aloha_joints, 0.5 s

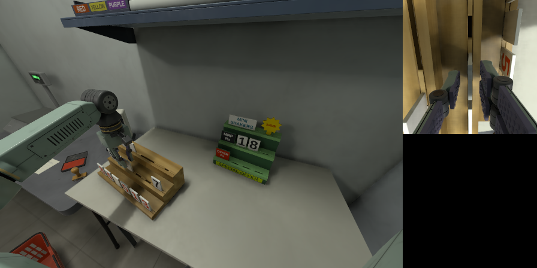R joints -59 106 77 97 73 101 106, 720 69 961, 0 0 -100, -53 84 0, 24. Torso joints 605. Base. Camera 236 -38 1353, 75 -36 -56, -43 -90 0
[-1.025, 1.843, 1.335, 1.690, 1.270, 1.763, 1.851, 0.20, 0.605, 0.000, 0.000, 0.000]

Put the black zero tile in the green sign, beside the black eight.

[-1.026, 1.839, 1.339, 1.694, 1.273, 1.760, 1.850, 0.00, 0.605, 0.000, 0.000, 0.000]
